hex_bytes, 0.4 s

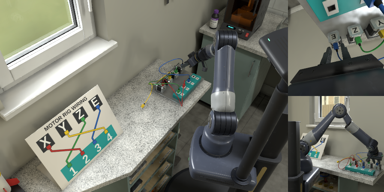R 263 1095 1383, -52 75 41, -61 1 -79, 32. Base. Camera 1180, 0 71 71, 100 0 0

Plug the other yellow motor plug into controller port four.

7A47F8439800800800B59800800800
